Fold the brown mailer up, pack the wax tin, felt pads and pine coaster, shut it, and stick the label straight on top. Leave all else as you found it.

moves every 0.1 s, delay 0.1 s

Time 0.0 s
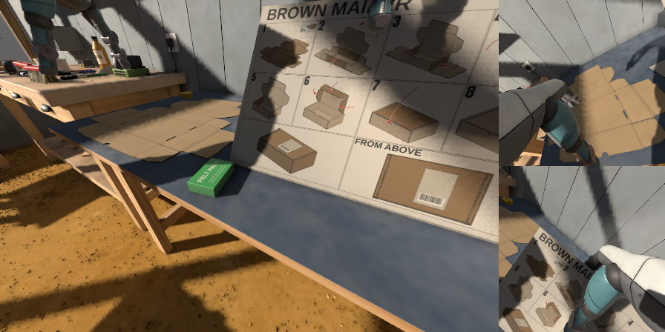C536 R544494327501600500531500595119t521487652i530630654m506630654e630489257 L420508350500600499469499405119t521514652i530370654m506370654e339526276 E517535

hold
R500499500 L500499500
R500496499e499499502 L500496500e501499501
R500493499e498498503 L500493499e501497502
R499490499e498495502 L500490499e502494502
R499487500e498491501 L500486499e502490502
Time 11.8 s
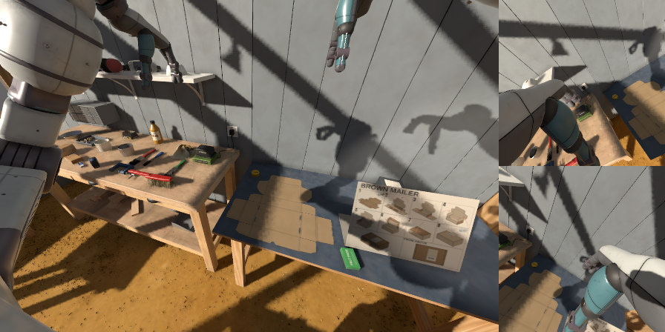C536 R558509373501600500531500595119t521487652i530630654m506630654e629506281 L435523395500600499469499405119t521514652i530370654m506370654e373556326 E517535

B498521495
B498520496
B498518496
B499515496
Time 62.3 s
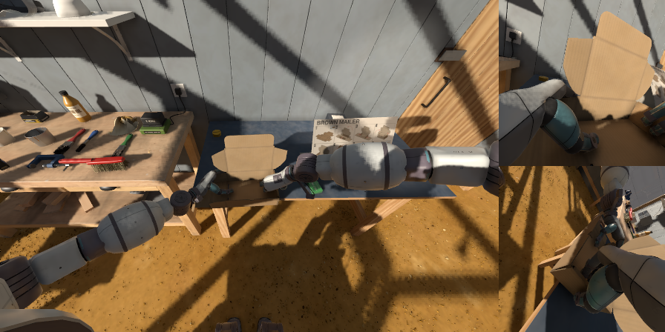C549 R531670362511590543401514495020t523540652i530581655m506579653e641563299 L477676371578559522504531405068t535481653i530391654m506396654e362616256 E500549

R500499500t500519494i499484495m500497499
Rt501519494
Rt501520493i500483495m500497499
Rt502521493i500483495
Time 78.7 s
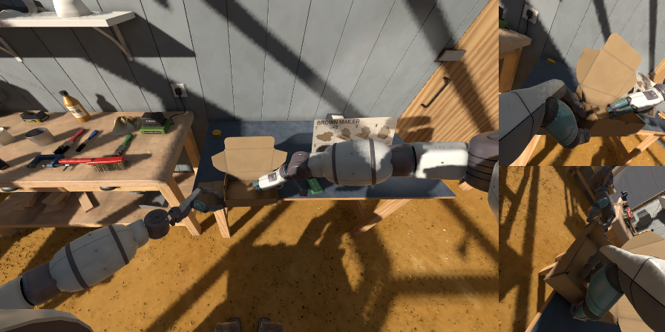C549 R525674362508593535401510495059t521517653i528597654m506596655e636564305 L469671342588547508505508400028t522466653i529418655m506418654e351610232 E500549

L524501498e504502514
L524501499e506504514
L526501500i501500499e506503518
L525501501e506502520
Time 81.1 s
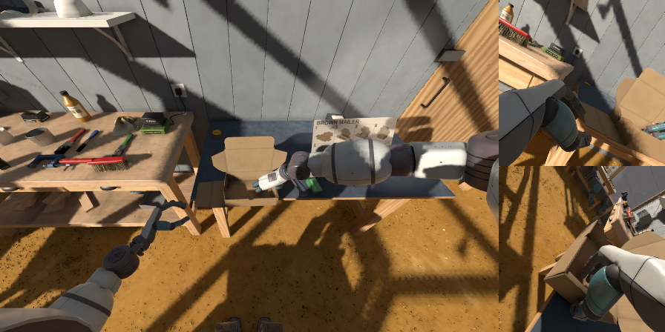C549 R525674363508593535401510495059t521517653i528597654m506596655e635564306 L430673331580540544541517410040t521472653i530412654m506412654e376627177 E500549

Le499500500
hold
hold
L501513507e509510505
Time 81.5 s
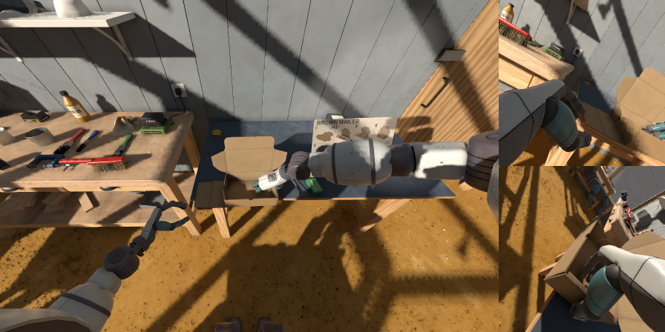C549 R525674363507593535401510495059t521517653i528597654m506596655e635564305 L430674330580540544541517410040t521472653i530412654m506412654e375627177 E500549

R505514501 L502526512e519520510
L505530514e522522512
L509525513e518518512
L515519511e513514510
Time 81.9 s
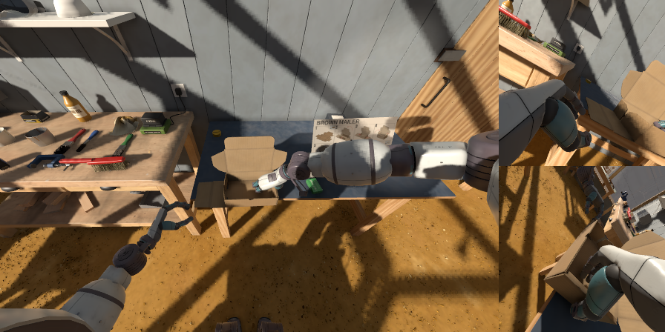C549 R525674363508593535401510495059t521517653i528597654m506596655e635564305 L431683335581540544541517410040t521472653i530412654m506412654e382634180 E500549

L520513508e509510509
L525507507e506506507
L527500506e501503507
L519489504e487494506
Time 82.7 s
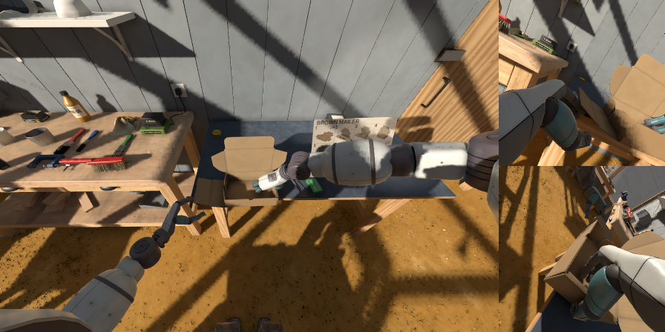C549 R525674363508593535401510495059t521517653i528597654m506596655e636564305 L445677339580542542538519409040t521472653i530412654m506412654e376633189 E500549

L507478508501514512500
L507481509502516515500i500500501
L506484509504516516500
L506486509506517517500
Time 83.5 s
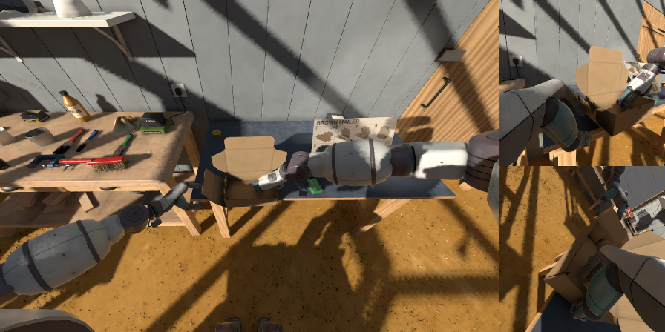C549 R525674363508593535401510495059t521517653i528597654m506596655e636564305 L450663343566573519481540410040t521472653i530412655m506412654e342596228 E500549

L509491508514516518500
L509490509515516517500e497483525
L511493508515516516500e500492519
L511493508517516516500e503501512
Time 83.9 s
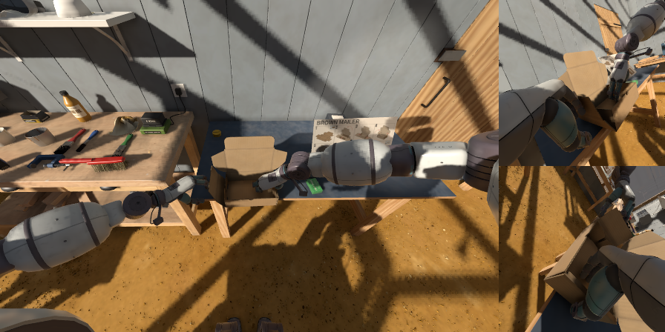C549 R525674363508593535401510495059t521517653i528597654m506596655e636564305 L453660347550584523450549429040t521472653i530412654m506412654e339587240 E500549

L513494508519515514500e506512505
L516495508520515513500i501496501e509521501
L517497508521514512500
L517498508521514511500i501494501
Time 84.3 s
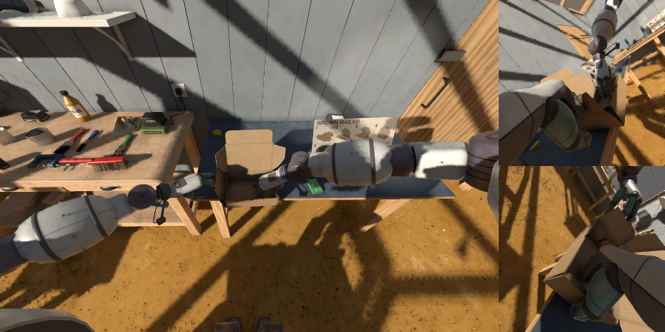C549 R525674363508593535401510495059t521516653i528596654m506596655e636564305 L458657350539584538427553458039t521472653i529415654m506412654e342591242 E500549

L517499507520513510500i502494501
R505514502 L518500507518511508500
L520502507514508505500
L521505506510506503500
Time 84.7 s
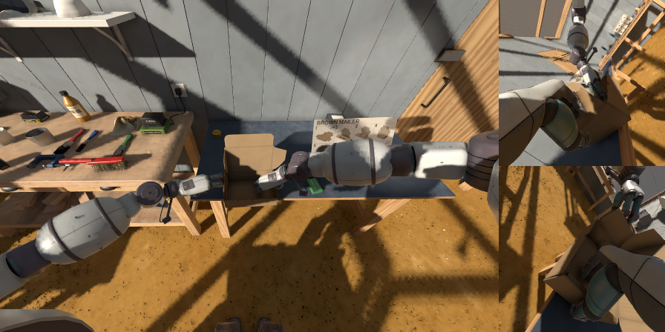C549 R525674363508593535401510495059t521517653i528597654m506596655e636564305 L465655354537575555415551487040t521472653i530412655m506412654e348604241 E500549

L523509506506504503500i501493501
L524514506502502504500i501489502e507504520
R505515502 L522517506499501507500i501488502
L518517505496501510500i501490502
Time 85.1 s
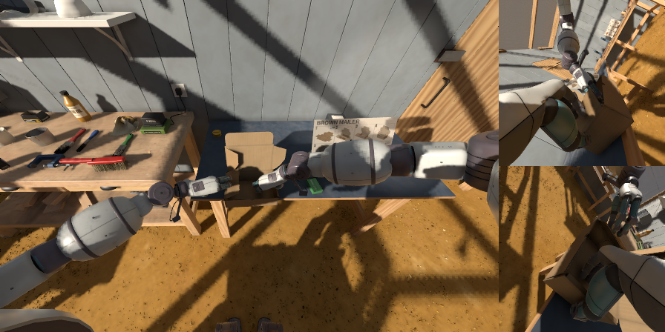C549 R525674363508593535401510495059t521517653i528596654m506596655e636564306 L473658355537572559412547496041t521472653i530411655m506412654e353610244 E500549

L512515505494502513500
L508515505492502516500i500499500
L505513505491502518500i500502500
L503510505492501518500i500504499
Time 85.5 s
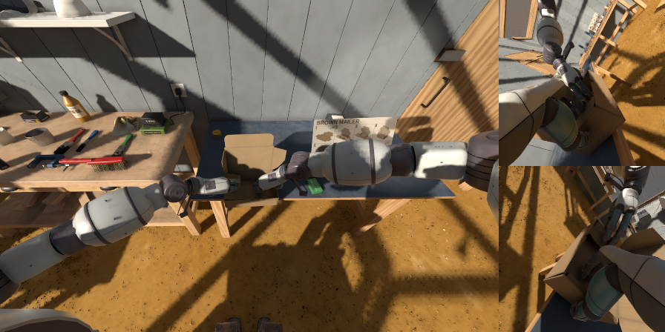C549 R525674363508593535401510495059t521517653i528597654m506596655e636564306 L478664356522583551404528496044t521472653i530405656m506412654e355608257 E500549

L503509506493500518500i500505499
L503510506494500519500i500505499
L502509507496500519500i500504500
L501509508497500519500i500504500
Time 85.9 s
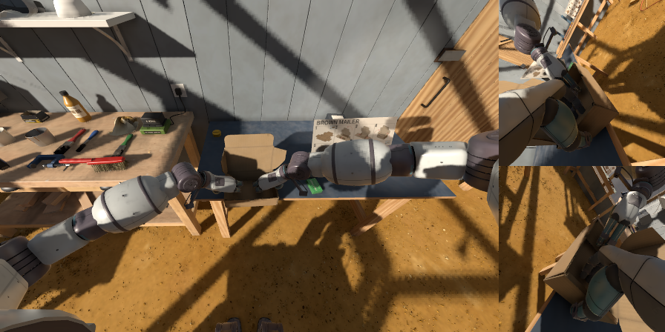C549 R525674363507593535401510495059t521517653i528597654m506596655e635564306 L478668357500590543400501496042t521473653i530409655m506412654e362611267 E500549

L501507506498499513500i500504500
hold
Li499503500
L499502502
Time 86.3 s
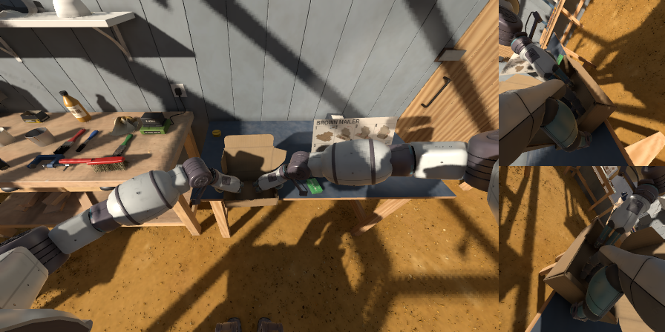C549 R525674363507593535401510495059t521517653i528597654m506596655e635563305 L478670358486590542401487495041t521473653i530411655m506412654e368613273 E500549

Lt500499500m500501500
L500504503t500496500i500501500m500505500
L499505503t500495500
L499506502t500495500m500505500
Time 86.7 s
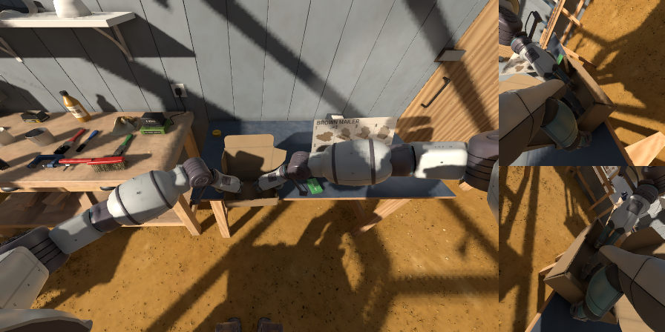C549 R525674363507593535401510495059t521517653i528597654m506596655e635564306 L478670359486590542401487495037t522471653i529412655m506414655e368613274 E500549

L499507502t500496500m500505500
L499507502t500496500m500505500
L499506502500499501500t500496500m500500499
Lt500501500i500502500m500501500
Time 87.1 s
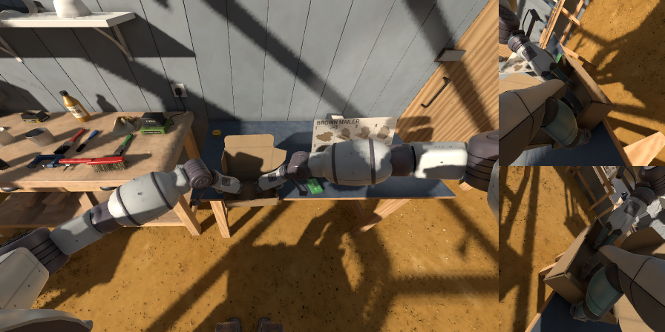C549 R525674363507593535401510495059t521517653i528597654m506596655e635564306 L477672359486590542401487495030t522466653i530412655m506419655e368614273 E500549

L500503502t500495499i500506499m500502500
Lm500504499
Lt500493498i500506498m500504499
Lt501493498i500505499m500504499
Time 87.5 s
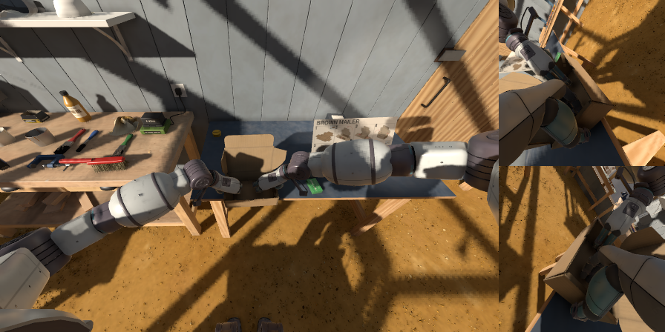C549 R525674363507593535401510495059t521517653i528597654m506596655e635564305 L477673359485590542401486494026t522464653i530415655m506420654e368614273 E500549

Lt501492498i500505499
Lt501492498
L501500502t501491498i500504499
Lt501490498i500505499m500503499
L500499501t501489497
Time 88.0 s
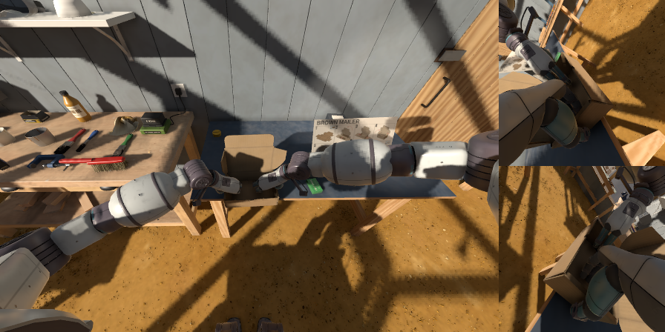C549 R525674363507593535401510495059t521517653i528596654m506596655e636563305 L477673359485590542401486494022t522463653i530418654m506422654e368614273 E500549

Lt500488497i500506499m500504499
L500499501t500487497i500507499
Lt500486496m500505498
L500499502t500485496i500509498m501506498
L500498501t500483495i500510497m501507497
L500498501
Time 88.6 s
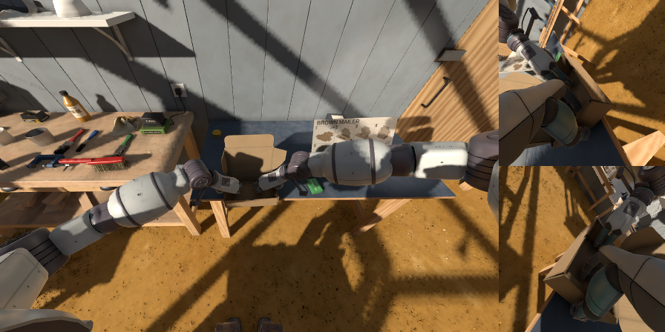C549 R525674363507593535401510495059t521517653i528597654m506596655e636563305 L477672359485590542401486495020t522461653i530419654m506423654e368614273 E500549

R505515501 L500498501t500482494i500511497m500508497
L499499501
Lt500480494
L499500501t500479493i500511497m500508498
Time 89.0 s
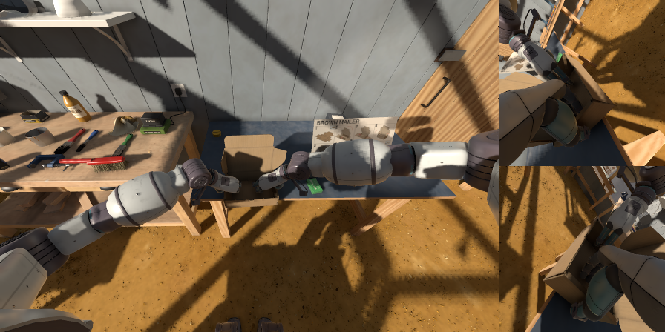C549 R525674363507593535401510495059t521517653i528597654m506596655e636564305 L477671359486590542401487495018t522461653i530420654m506424654e368613273 E500549

hold
L500500501t500478492i499513496m501509497
hold
Lt500477492i499514496
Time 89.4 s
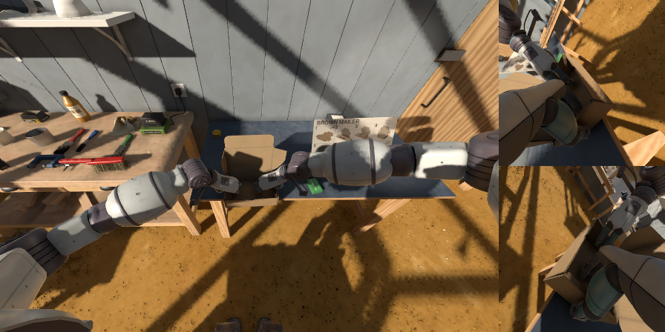C549 R525674363507593535401510495059t521517653i528597654m506596655e636564305 L476671359486590542401487495018t523460653i530420654m506424654e367613273 E500549

Lt500476491i500514496m500510496
hold
Lt501473490i500515495m500511496
L501499501
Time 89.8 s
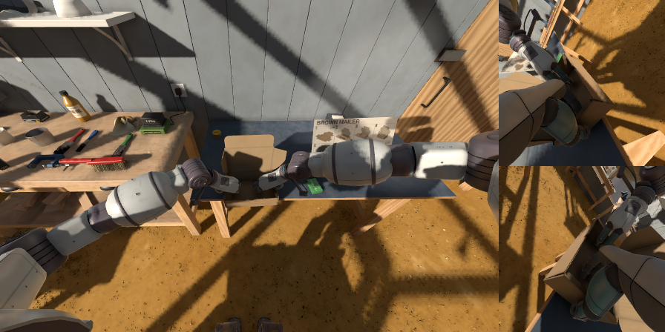C549 R525674363507593535401510495059t521517653i528597654m506596655e636564305 L476671359486590542401487495015t522459652i530423654m506426654e367613272 E500549

Lt501472490i500514496
L504498501t501472489i500512496m501508497
Lt501473489i500510497m501508497
Lt501472488i500510497m501508497
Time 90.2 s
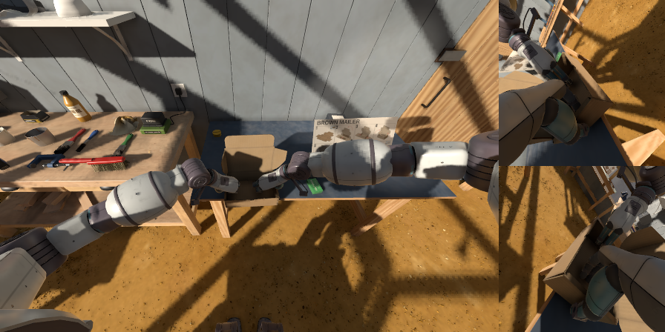C549 R525674363508593535401510495059t521516653i528596654m506596655e636563305 L476671359485590542401486494004t523454652i530430652m506430652e368613273 E500549

hold
hold
Lt501471488
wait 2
L502500500
L499502500
L498505500
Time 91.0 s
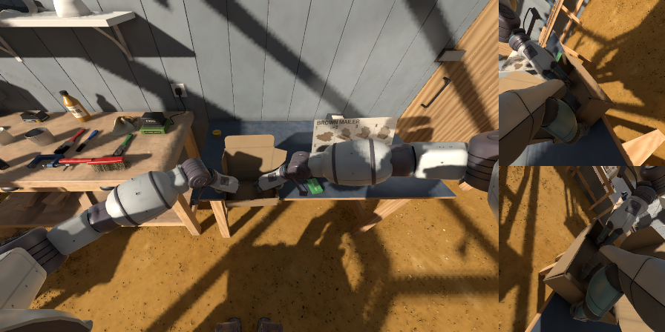C549 R525674363508593535401510495059t521517653i528596654m506596655e636564305 L476671359485590542401486494004t523454652i530430653m506431653e367613273 E500549

L498507500t501473488
L498510501t501475489i499509496
L498513501t501473488i499511496m500509496
L498516501
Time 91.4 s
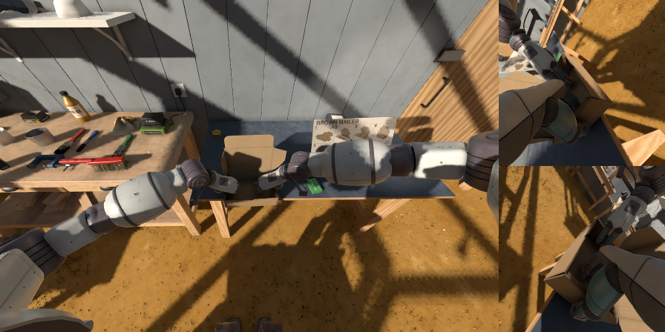C549 R525674363507593535401510495059t521517653i528597654m506596655e635564306 L475672359485589542401487494004t522453652i530429653m506430653e366613272 E500549

L498518501t504474489i500514495
hold
hold
hold
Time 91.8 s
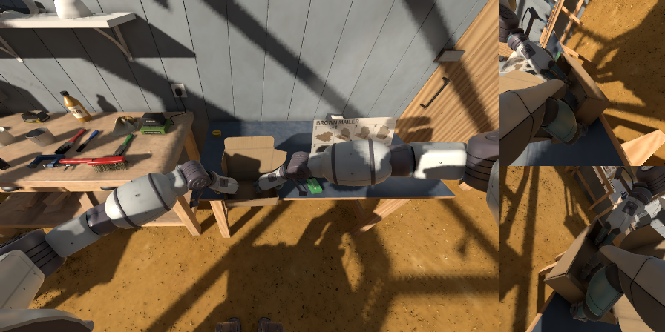C549 R525674363507593535401510495059t521517653i528597653m506596655e635564306 L475673359486589543401487494004t520453651i530429653m506430653e367613272 E500549

L498510502t503482494i499509497m500506498
R504514502 L498507502t501496499i500502500m500501500
L498504502t500501500i500499500m500499500
R505513502 L498499502t500499500i501500500m501500500
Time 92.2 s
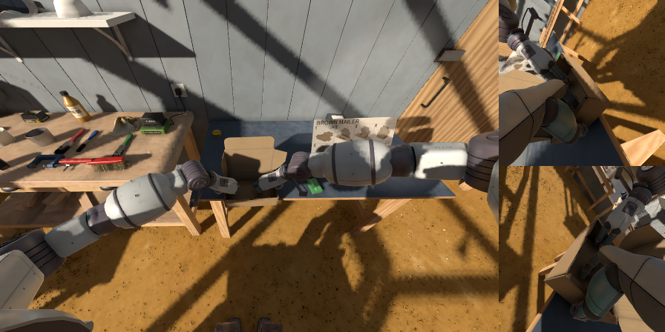C549 R525674363507593535401510495059t521517653i528596653m506596655e635564305 L475673359485589542401486494005t519454652i530428653m505429653e366613272 E500549

L498485499t500499500
L499472495499500500500t500500499i500501499m500501499
L497468494497498499500t500503499i500499499m500498499
R504514501 L495471494495495497500t501510500i499493500m499493499
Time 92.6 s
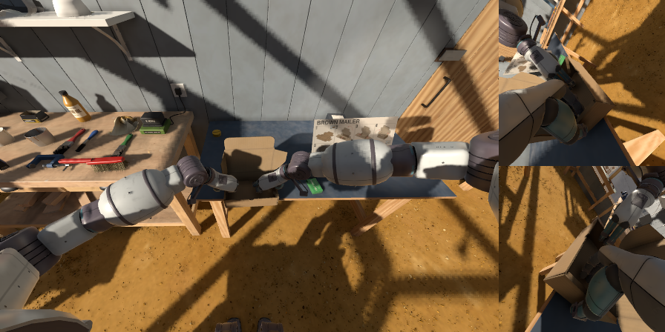C549 R525674362508593535401510495059t521517653i528597654m506596655e636563305 L475664357486590541401487495008t519455652i530426653m506427654e365611272 E500549

L490476496491491494500t501514501i499487500m500488499
R504515501 L485482498486486491500t501514502i499482501m500486501
L481487500482482488500i500489501m500491501
L479491500480479486500t501505501i500497501m500496501
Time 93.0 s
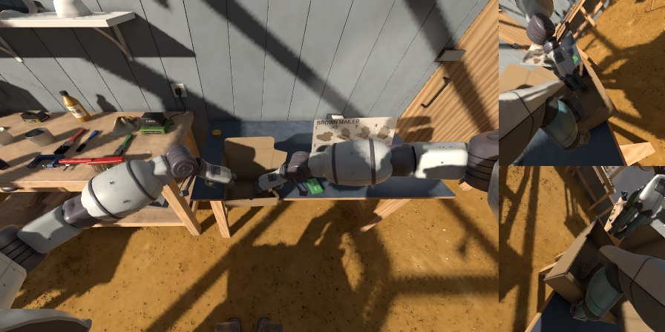C549 R525674363508593535401510495059t521517653i528597654m506596655e636564305 L470654354490596525402495480037t520469653i529410654m506413653e361606271 E500549

L478493500479478486500i500503500
L477493501479478486500i500504500
L477493502479478485500e486489484
L478495502480478484500
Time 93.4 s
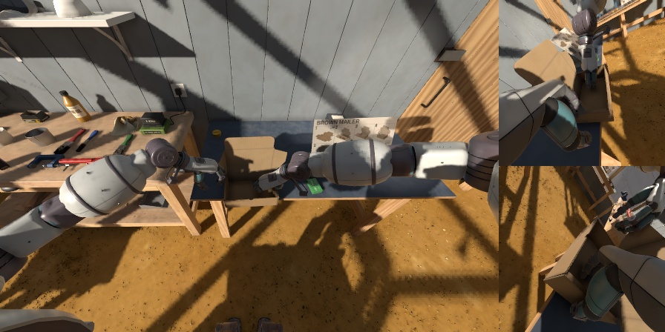C549 R525674363508593535401510495059t521517653i528597654m506596655e636564305 L461650352508599493414503449040t521472653i529411654m506412654e355603265 E500549

L479496505483477484500m500500501
L481499507486476484500
L483500510489475483500
L486501512492474482500
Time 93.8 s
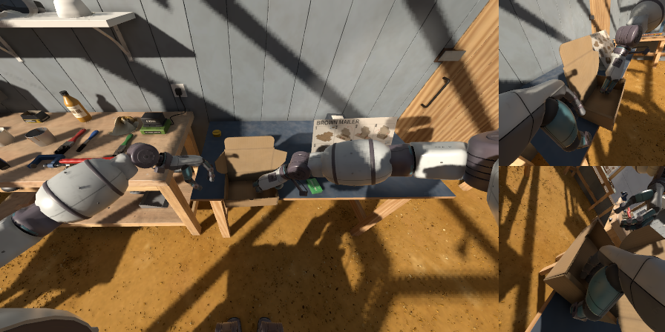C549 R525674363508593535401510495059t521517653i528597654m506596655e636564305 L454647354537590478438506422040t521472653i529412654m506411655e350600257 E500549

L488503516496473482500
L490505518498473482500
L491506518499472481500
L493506519499471482500
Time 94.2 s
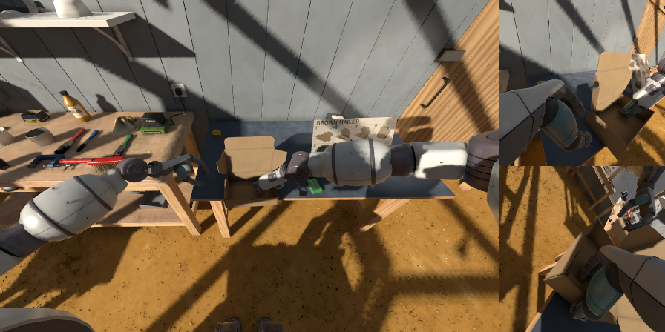C549 R525674363507593535401510495059t521517653i528597654m506596655e636564305 L450647361566575492476511404040t521472653i529412654m506412655e347601245 E500549

L495506518499472482500
L496505518500473483500
L496505516500474484500e541562464
L496505516500475485500e552565465
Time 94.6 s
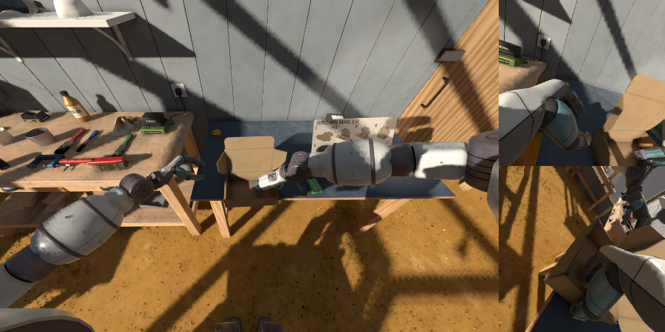C549 R525674363507593535401510495059t521517653i528597654m506596655e636564305 L447648369581555521519509402040t521472653i529412654m506412655e352612234 E500549

L500504515500477486500e563566470
L506504514500480489500
L513505512499485492500
L523504510500491495500
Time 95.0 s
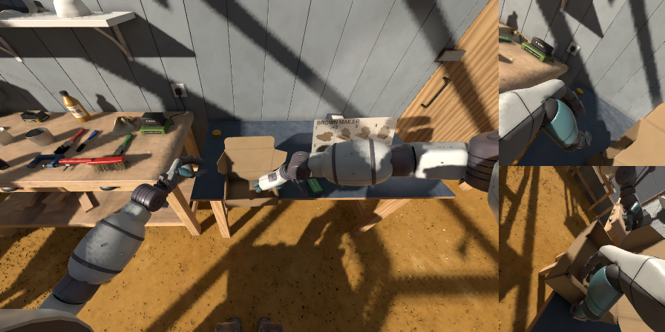C549 R525674363508593535401510495059t521517653i528597654m506596655e636564305 L448648375580540545549501413040t521472653i529412654m506412655e376638222 E500549

L530502508500495498500
L531502505
L529501502500500501500
L527502500500504501500
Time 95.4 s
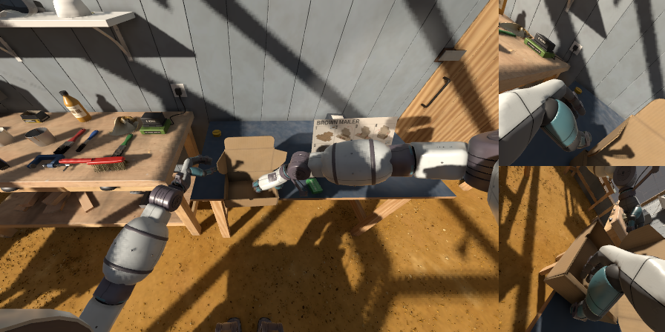C549 R525674363508593535401510495059t521517653i528597654m506596655e635564305 L459648378578537550554500416040t521472653i529412654m506412655e397651221 E500549

L526501500500508500500
L523501503500513500500e464480524
L523502505500517500500t501501500e448469536
L522501508500518500500t501502500e444460546
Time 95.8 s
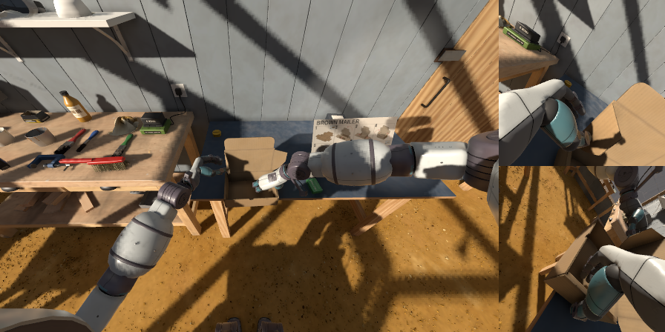C549 R525674363508593535401510495059t521517653i528597654m506596655e635564306 L471648377584537539542501409039t521471653i529412654m506412655e394649227 E500549

L522501510499518500500e447454553
R505515502 L521497513499518500500e454450558
L516497512499515500500e468456550
L507499508499509500500e483474528
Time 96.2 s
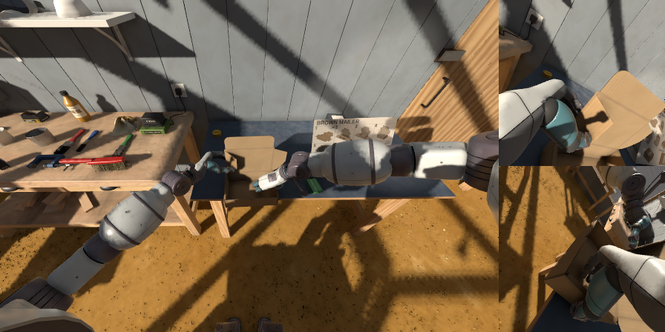C549 R525674363508593535401510495059t521517653i528597654m506596655e635564306 L481647380591537516517500401041t521473653i529412654m506412655e373631248 E500549

Le494491510
L500502501
Lt501499500
Lt501498500
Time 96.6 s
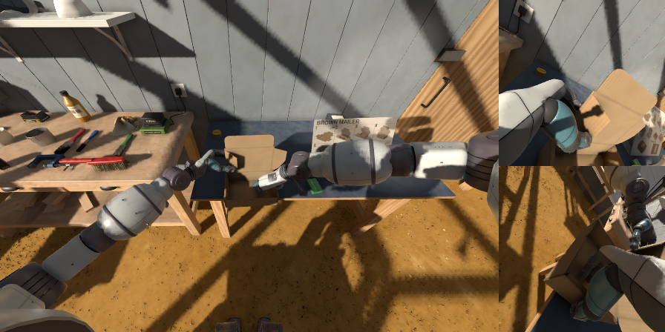C549 R525674363508593535401510495059t521517653i528597654m506596655e636564306 L482646380592537511512500401042t521474653i529412654m506412655e369625255 E500549

Lt501499500m500502499
R505514501 Lt500499500i500504500m500505499
Lm500506500
Li500504500
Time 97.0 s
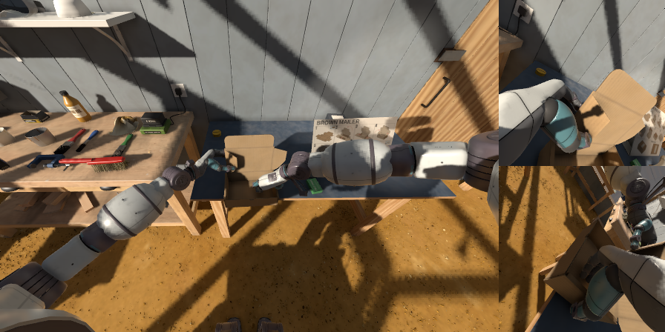C549 R525674363508593535401510495059t521517653i528597654m506596655e636564305 L482646380592537511512500401040t521474653i529414654m506415654e369625255 E500549

Li500504500m500505500
Li500504500m500505500
Li500504500m500505500
Li500505500m500505500
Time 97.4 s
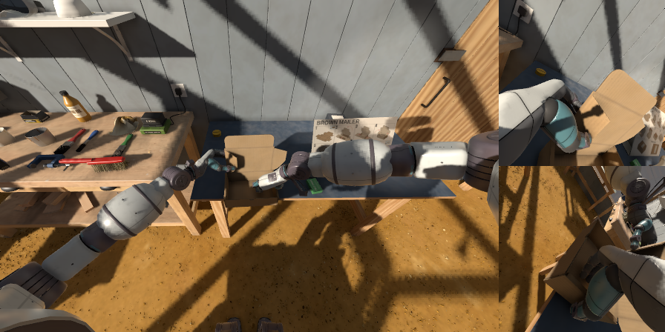C549 R525674363508593535401510495059t521517653i528597654m506596655e636564305 L482646380592537511512500401034t521474653i529419654m506421655e369625255 E500549

Li500504500m500505500
Li500505500m500505500
Li500505500m500505500
Li500505500m500505500
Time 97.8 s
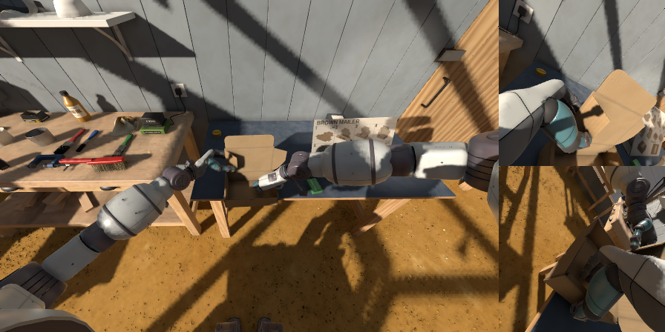C549 R525674363508593535401510495059t521517653i528597654m506596655e636564305 L482646380592537511512500401028t521474653i529424655m506427655e369625255 E500549

Li500505500m500505500
Li500505500m500505500
Li500505500m500502500
Li500505500m500500499
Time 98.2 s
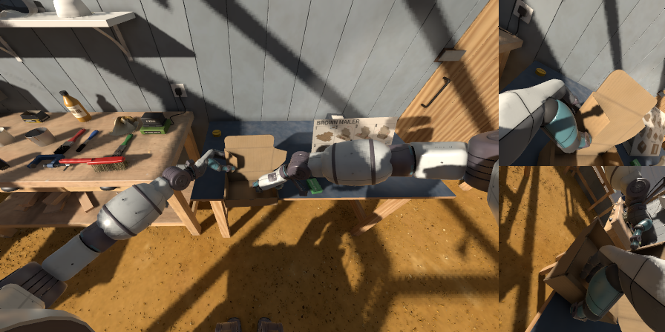C549 R525674363508593535401510495059t521517653i528597654m506596655e636564305 L482646380592537511512500401023t521474653i529430655m506432655e369625255 E500549

Lt501494500i500503500m500502499
Lt502481497i500508497m500506498
Lt503469493i500515493m501510496
Lt503466489i499519490m501511494
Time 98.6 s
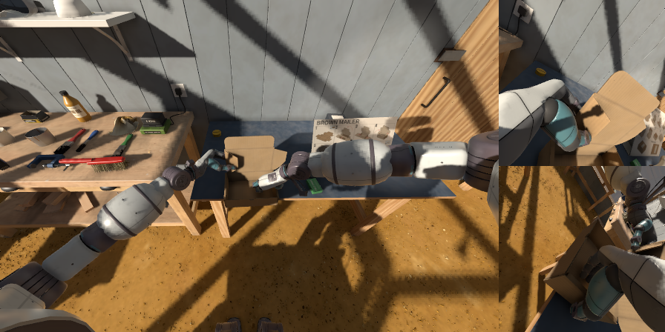C549 R525674363508593535401510495059t521517653i528597654m506596655e636564305 L482646380592537511512500401012t522467653i529435654m506434654e369625255 E500549

Lt502477492i499516492m501510495
Lt502477492i500519492m501512495
hold
Lt503476492m500512495
